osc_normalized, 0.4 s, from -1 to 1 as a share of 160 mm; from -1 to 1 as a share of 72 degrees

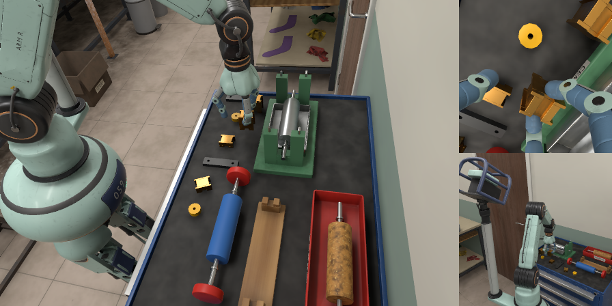R 473 105 1025, 0 0 -100, 99 -16 0, 46, tips 0 -50 147, 19 9 148, -20 9 148. Base. Camera 542 -523 1572, -13 67 -74, 99 6 -12

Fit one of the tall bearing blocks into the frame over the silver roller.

[0.110, -0.146, 0.382, -0.018, -0.012, -0.003, 0.57, 0.000, 0.000, 0.000, 0.000, 0.000, 0.000, 0.000, 0.000, 0.000, 0.000, 0.000, 0.000]
